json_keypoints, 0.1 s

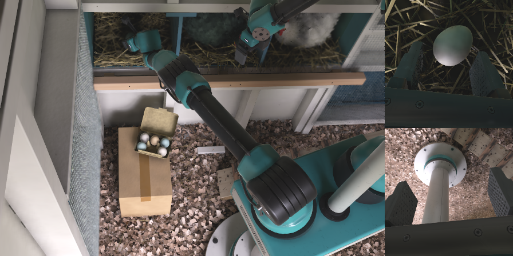R 530 0 900, 0 0 -100, 34 -94 0, 94. L 951 275 623, 71 11 -70, 23 -97 8, 62. Camera -242 655 1929, 46 -29 -84, -40 -91 9
{"right": {"points": [530.4, 0.2, 1019.8, 510.9, 53.8, 899.8, 549.8, -53.4, 899.8]}, "left": {"points": [865.9, 261.8, 706.8, 960.7, 235.1, 626.8, 941.5, 315.0, 619.9]}}

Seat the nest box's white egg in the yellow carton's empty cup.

{"left": {"points": [866.8, 265.6, 707.8, 960.6, 235.6, 627.8, 944.2, 316.1, 620.8]}}
